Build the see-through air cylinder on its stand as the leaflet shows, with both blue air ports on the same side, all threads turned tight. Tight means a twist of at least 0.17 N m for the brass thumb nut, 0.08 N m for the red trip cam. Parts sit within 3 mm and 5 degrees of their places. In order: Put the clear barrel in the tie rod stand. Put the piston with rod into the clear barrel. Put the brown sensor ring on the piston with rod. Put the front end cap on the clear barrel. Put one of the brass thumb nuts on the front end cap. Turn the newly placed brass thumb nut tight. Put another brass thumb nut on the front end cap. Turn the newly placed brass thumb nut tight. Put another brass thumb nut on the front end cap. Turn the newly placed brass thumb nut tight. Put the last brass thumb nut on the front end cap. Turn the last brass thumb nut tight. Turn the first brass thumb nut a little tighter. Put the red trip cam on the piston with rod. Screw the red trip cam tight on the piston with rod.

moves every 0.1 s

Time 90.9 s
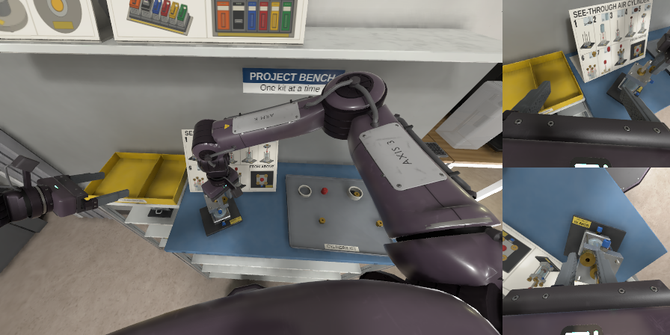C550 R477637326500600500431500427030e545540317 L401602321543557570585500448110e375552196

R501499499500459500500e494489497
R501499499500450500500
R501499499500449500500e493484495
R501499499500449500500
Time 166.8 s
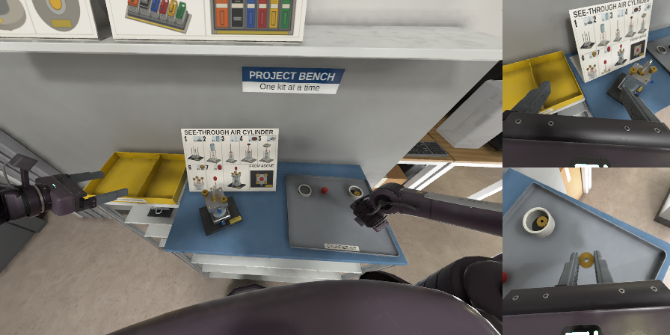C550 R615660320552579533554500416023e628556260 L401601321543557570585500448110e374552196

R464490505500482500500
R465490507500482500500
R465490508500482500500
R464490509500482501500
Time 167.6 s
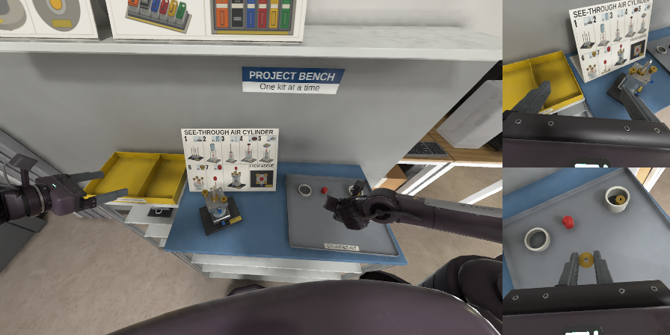C549 R584651330527579555590500456023e628555259 L401601321543557570585500448110e374552196

R464490512500482500500
R464490510500482501500
R464490509500482501500
R463489508501482500500
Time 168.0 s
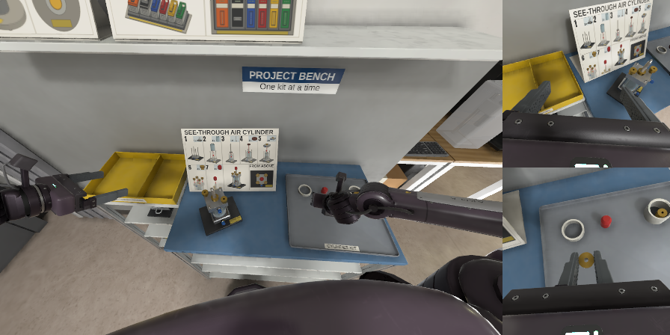C550 R568647334511579561599500483023e627556263 L401601321543557570585500448110e374552196

R462489507501482500500
R462489506500482500500
R462490505500482500500e493499520
R461490504500482501500
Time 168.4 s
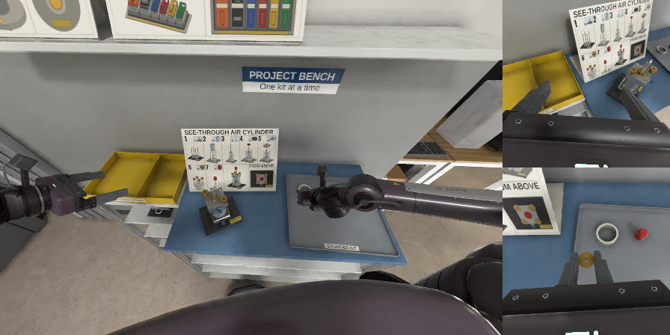C550 R551643338494579562599500511023e625557270 L401601321543557570585500448110e374552196

R461490503500482501500
R462490501500482500500
R463490500500482500500
R464490499500482500500
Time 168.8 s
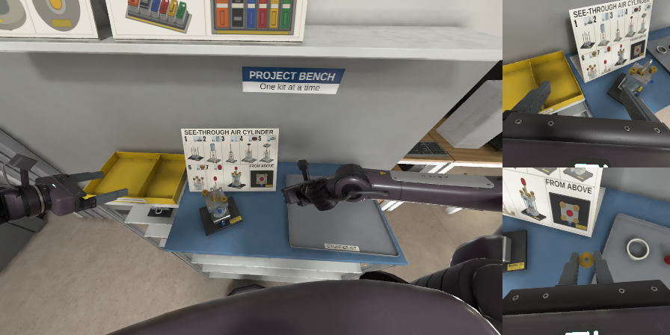C550 R534639339477579557593500537023e621556279 L401601321543557570585500448110e374552196

R464490499500482500500
R465490497500482500500e487496520
R465489496500482501500e487494519
R466490496500483501500
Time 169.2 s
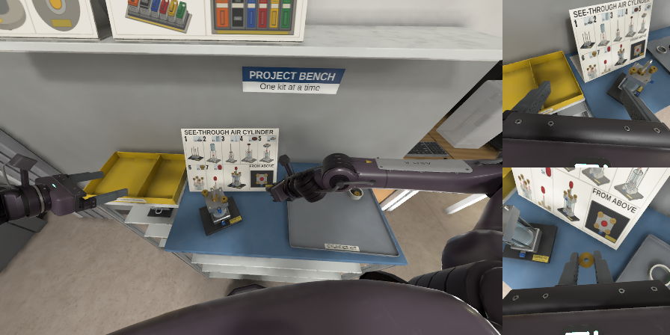C550 R518634338462579549579500561023e616555287 L401601321543557570585500448110e374552196

R467491495500483500500
R467491495500482500500
R467491496500482500500
R466493497500482500500
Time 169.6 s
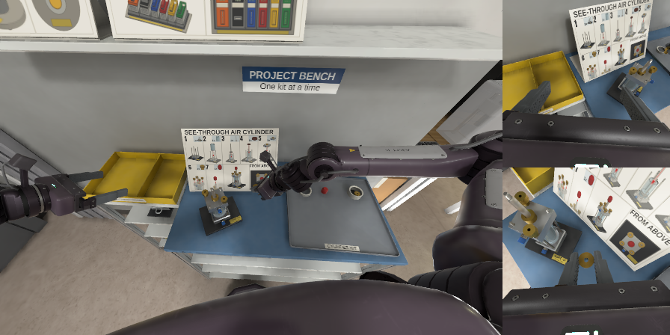C550 R502631337451579537559500580023e609554296 L401601321543557570585500448110e374552196

R466494498500482500500
R466496499500482501500e476494521
R465497501500482501500e473495522
R465498502500482500500
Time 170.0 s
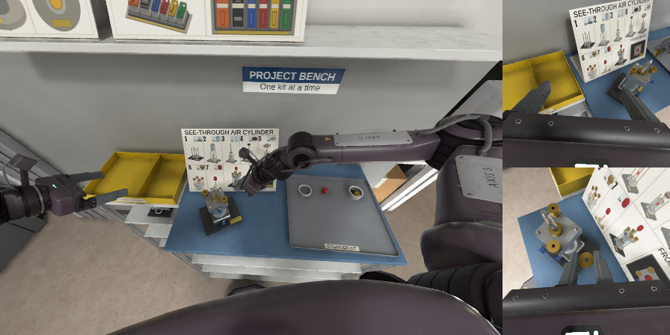C550 R486630337442579521535500594023e598552305 L401601321543557570585500448110e374552196

R465500502500483500500
R467500502500484500500
R470500503500485501500
R478500502500488501500
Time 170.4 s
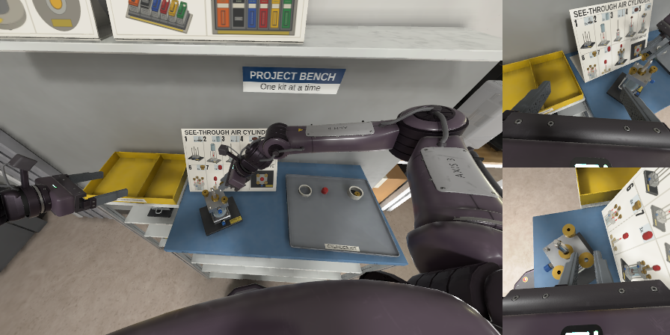C550 R472631339439579507511500599023e585552312 L401601321543557570585500448110e375552196

R487499500501492500500
R495498500501497500500
hold
hold
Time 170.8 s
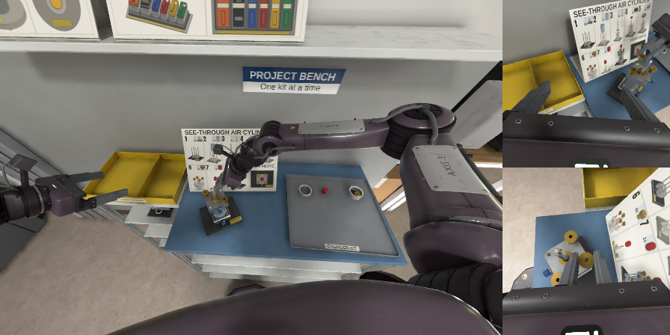C550 R470630339439579504507500600023e581552314 L401601321543557570585500448110e374552195

R501500499
hold
R501504499
R502507498
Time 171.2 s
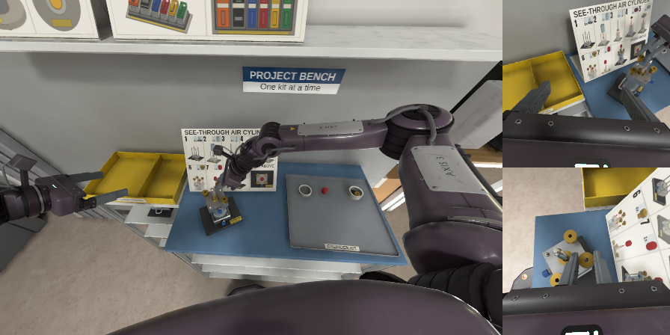C550 R469632339439579504507500600023e581553314 L401601321543557570585500448110e375552196

R502507498
R501505499
R501505499
R501505499
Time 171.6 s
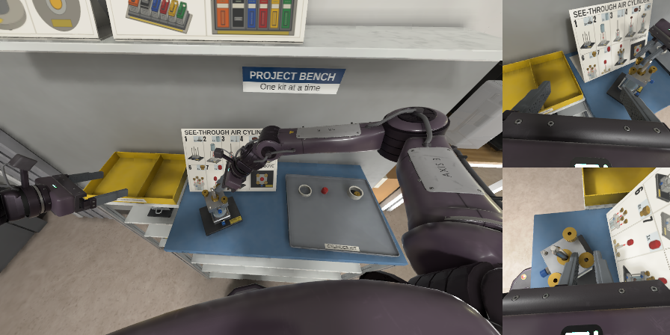C550 R469634339439579504507500600023e580554314 L401601321543557570585500448110e374552196

R502505499
hold
hold
R501499499
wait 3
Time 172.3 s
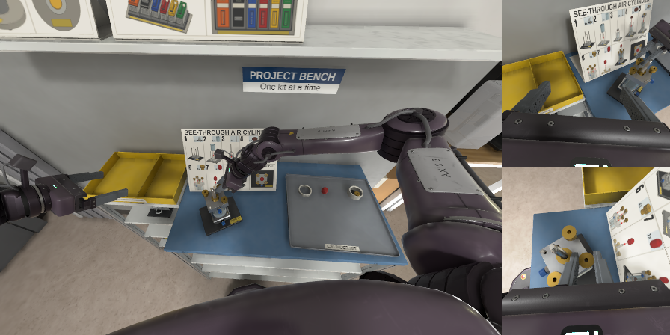C550 R470635339439579504507500600023e580555314 L401601321543557570585500448110e374552196

R501499499500500500510
R501499499500500500507
hold
hold
hold
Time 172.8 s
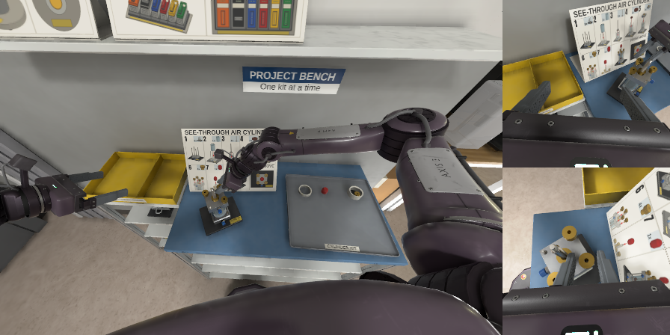C550 R470635339439579504507500600032e580555314 L401601321543557570585500448110e374552196

R501500500500500498500
R501501500500500496500
R502501499499500492500
R502501498499500488500
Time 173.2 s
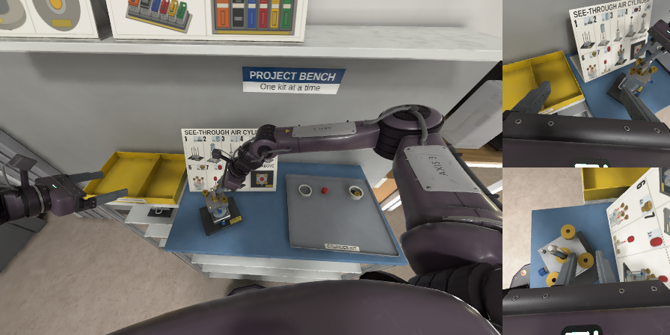C550 R470636339444583504507500600030e577553315 L401601321543557570585500448110e374552196

R502499499499500485500
R502499499499500484500
R502499499500500483500
R503499499500500483500
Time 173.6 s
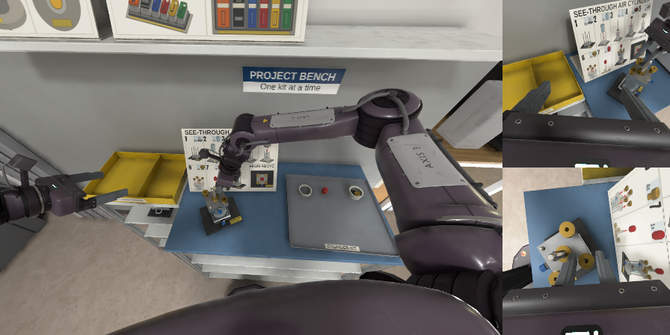C550 R470636339465594502507500600030e563546318 L401601321543557570585500448110e375552195

R504499500499500483500
R503499499499500483500
R502499499499500485500
R503499499500500487500
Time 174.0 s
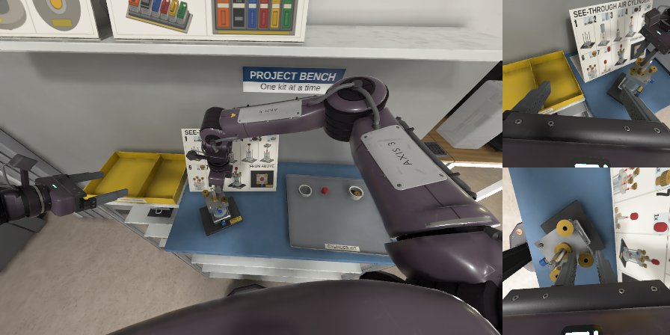C550 R471636339489599500507500600030e546542317 L401601321543557570585500448110e375552196

R503499499500500490500
R502498499500500494500
R502499499500500497500
hold
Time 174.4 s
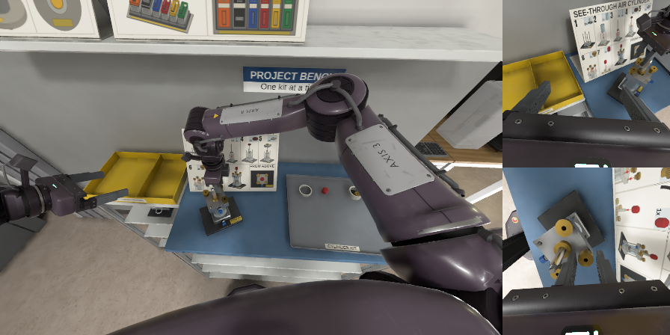C550 R471635339500600500507500600030e538541316 L402601321543557570585500448110e375552196

hold
hold
hold
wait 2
R503499498
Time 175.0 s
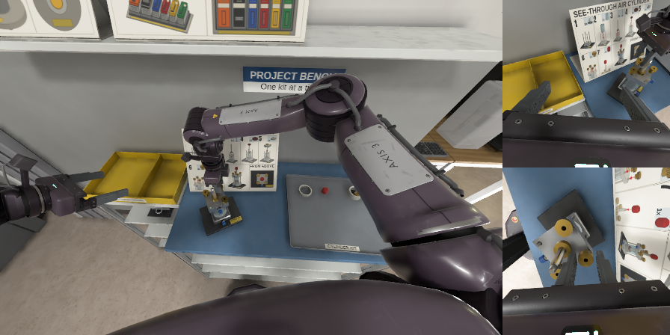C550 R471635339500600500507500600030e538541316 L401601321543557570585500448110e375552196

hold
hold
hold
hold
R501499499500496500500
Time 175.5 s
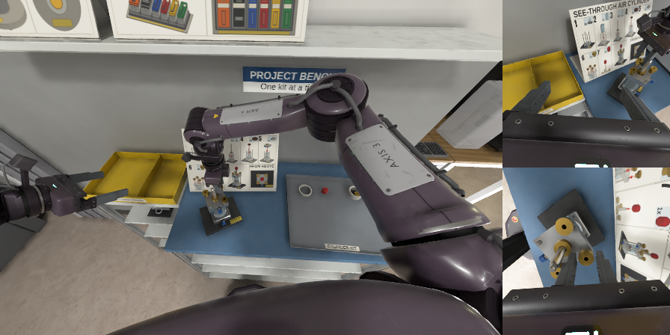C550 R472635338500600500507500600030e538540316 L401601321543557570585500448110e375552196

R501499499500479500500
R501500499500460500500
R501500499500452500500
R501499499500451500470
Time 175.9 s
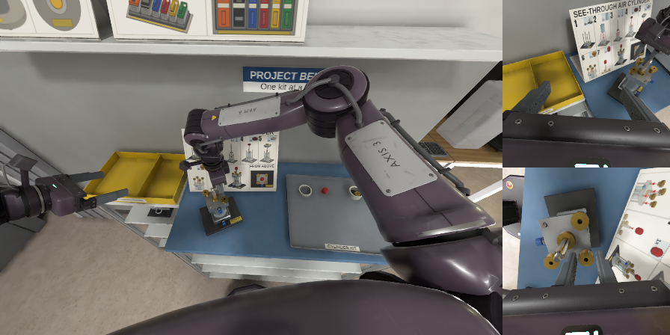C550 R471635338500600500457500590030e536537315 L401601321543557570585500448110e375552195

R502499499500451500500
R502499499500454500500
R502499499500471500500
hold
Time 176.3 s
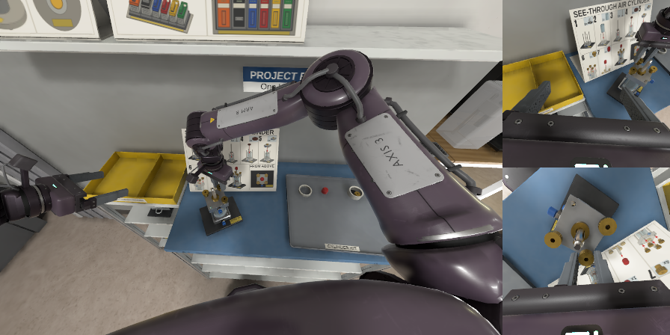C550 R471635339500600500413500549024e535532313 L402601321543557570585500448110e375552196

hold
hold
hold
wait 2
R501499499500523501500
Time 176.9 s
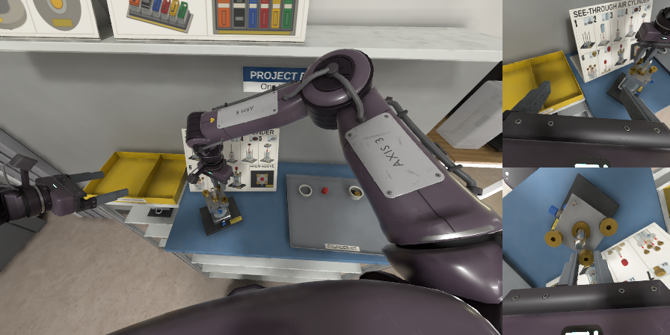C550 R472635338500600500412500548023e535532313 L402601321543557570585500448110e375552196

R501499499500546501500
R501499499500554501500
R501499499500554500500
R501499499500555500500
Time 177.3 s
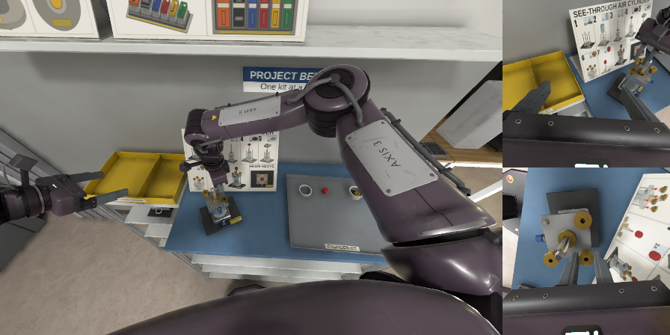C550 R471635338500600500469500595023e537538315 L402601321543557570585500448110e375552195

R501499499500555501500
R501499499500555501500e500506501
R501499499501554500500e497499499
R501499499501554500500e496500499
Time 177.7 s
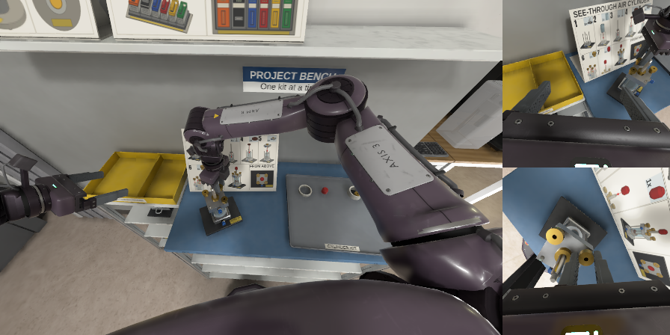C550 R471635338500600500550500586023e538541316 L401601321543557570585500448110e375552195

R501499500500555500500e496500499
R501499500500555500500e496500499
R501500500501555500500e497500499
R501500500501555500500e499502500
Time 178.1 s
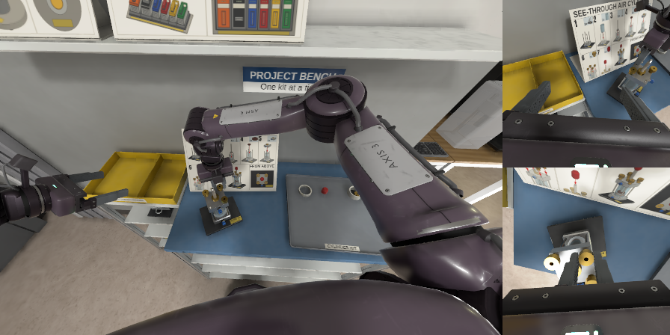C550 R471635339500600500598500520023e538541316 L401601321543557570585500448110e375552196

R501500500500555500500e498503500
R502500500500555500500e496500499
R502500500501554500500e496500499
R502500500501554500500e499502500
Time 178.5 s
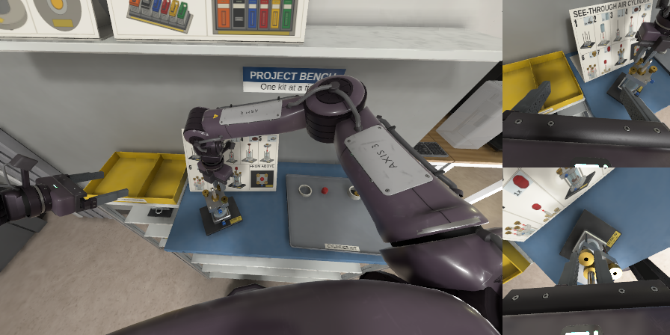C550 R471636339500600500581500441023e538541316 L401601321543557570585500448110e375552196

R502500500500555500500e497499499
R502500500500555500500e497500499
R502500499501555500500e499503500
R502500499500555500500e499502500
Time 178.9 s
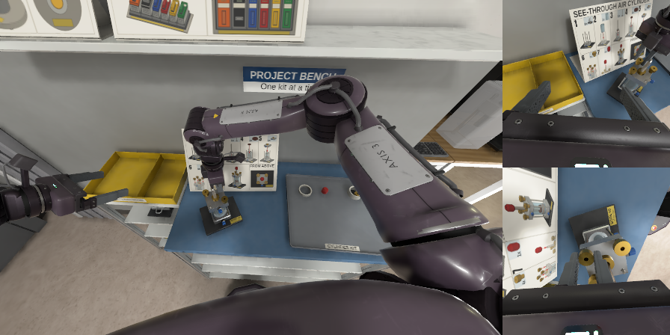C550 R471635339500600500510500401023e538541316 L402601321543557570585500448110e375552196

R502500499500554500500e497499499
R502500499500555500500e497499499
R502500499500555500500e498502500
R502500499500555500500e497504500
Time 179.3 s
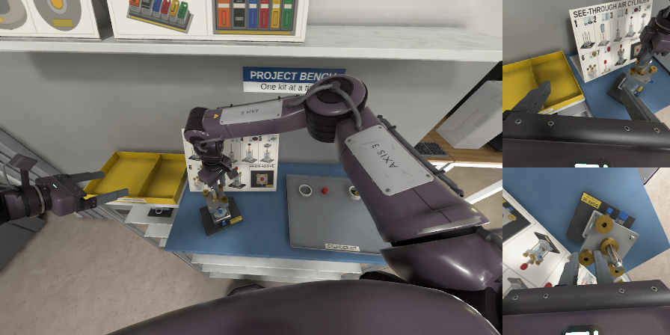C550 R472636339500600500433500426023e538541316 L402601321543557570585500448110e375552196

R502500499500551500510
R502500499500531500507
R502500499500511500500
hold
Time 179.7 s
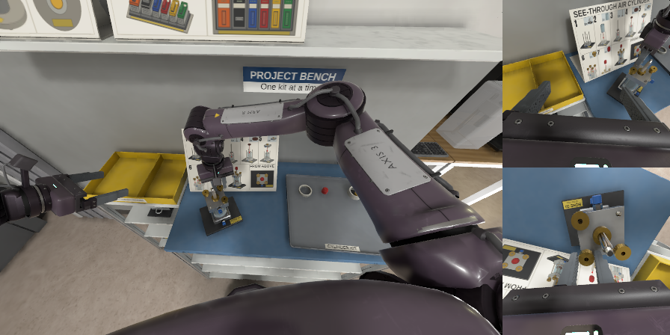C550 R472636339500600500406500466032e539544316 L402601321543557570585500448110e375552196

R501499499500496500500
R500499499500476500500
R500499499500456501500e494489497
R501499499500447500500
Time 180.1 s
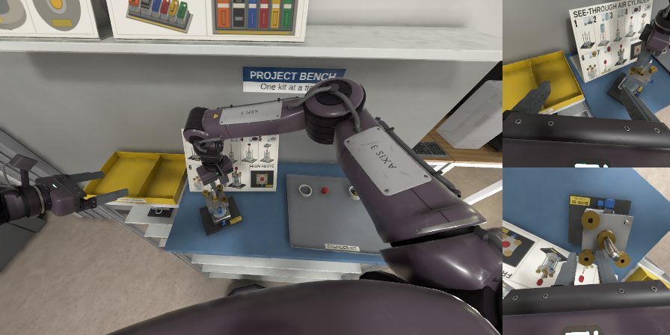C550 R471636339500600500423500436030e538541316 L401601321543557570585500448110e375552195

R502499498501445500500
R502499498500445500500e492483494
R502499499500446500500
R501499500500446500500
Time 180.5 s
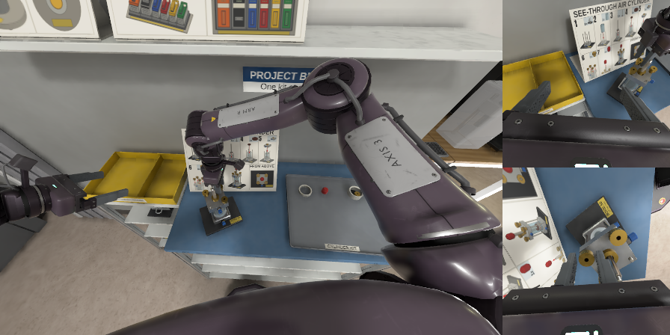C550 R471636339500600500496500400030e536534314 L401601321543557570585500448110e375552196

R501499499500445500500
R502499499500445500500e490485492
R502499499500445500500e492490494
R501499499500446500500e496498498
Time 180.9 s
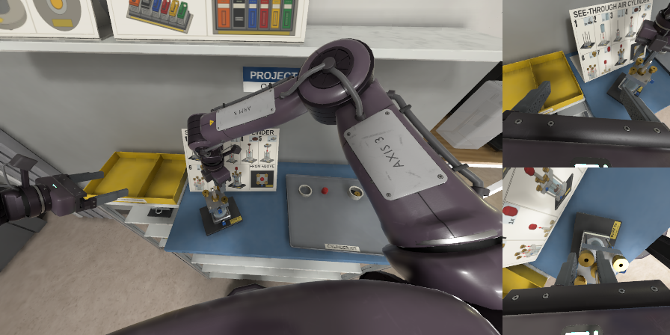C550 R471636339500600500572500430030e533528311 L402601321543557570585500448110e375552196

R502500499500446500500e497500499
R502500499500445500500e499502500
R501499499500445500500e498503500
R501499499500446500500e498502500
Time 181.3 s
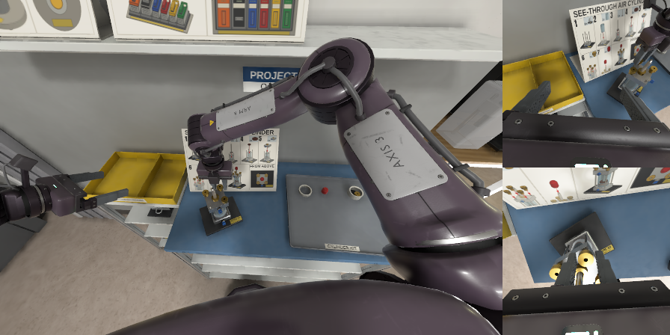C550 R471636339500600500600500506030e532528311 L402601321543557570585500448110e375552196

R501499499500446500500e498500499
R501499499500445500500e498502500
R501499499500445500500e498500499
R502499499500445500500e497500499
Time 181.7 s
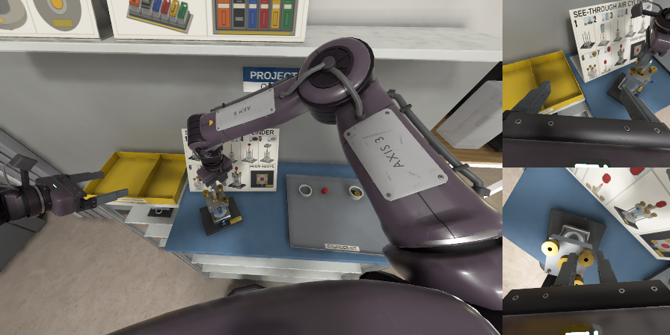C550 R471636339500600500562500578030e532528311 L402601321543557570585500448110e375552196

R502500499500445500500e498502500
R501499499500446500500e499504501
R501499499500446500500e498502500
R502499499500445500500e497500499
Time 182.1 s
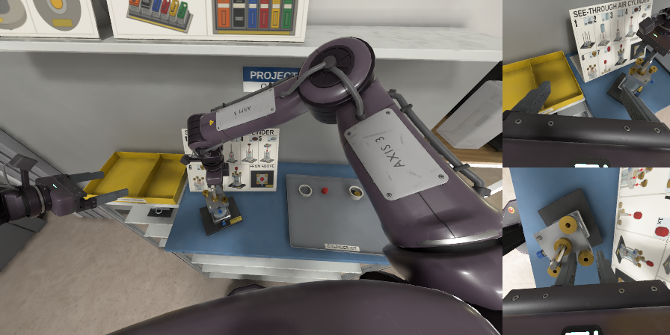C550 R471636339500600500484500599030e533528311 L401601321543557570585500448110e375552196

R502500499500445500470e497501499
R501500499499446500500e497503500
R501499499500449500500
R501499499500468500500
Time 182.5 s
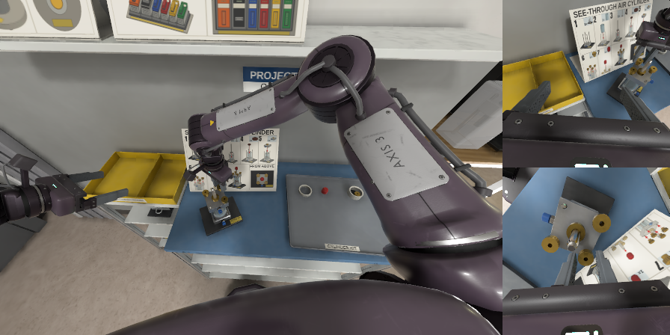C550 R471636339500600500417500556030e532527310 L401601321543557570585500448110e375552196

hold
R502499499500499500500
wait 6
R502498499
hold
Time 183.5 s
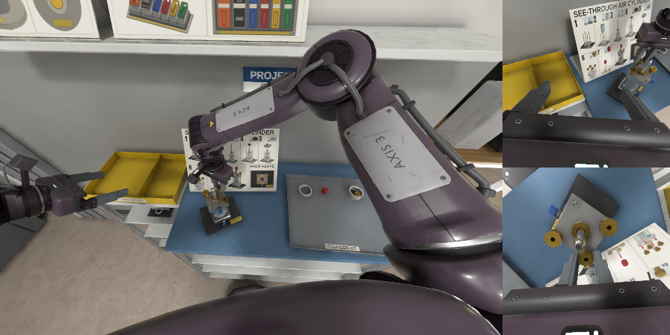C550 R472636338500600500412500548023e532526310 L402601321543557570585500448110e375552195

hold
R502498499500523500500
R502498499500546500500
R502498499500554500500
